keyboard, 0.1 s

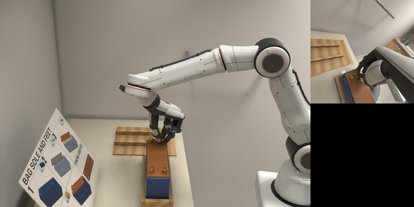R 54 721 1158, 0 100 1, 77 0 64, 8, tips 20 52 176, 35 81 178, 8 81 176, -14 57 86, -30 57 77. Base. Camera 862, 2 45 89, 100 -4 0

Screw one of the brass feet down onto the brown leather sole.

> r1 q12 z4 thumb 0 -1 1 index 0 2 0 middle 0 1 1
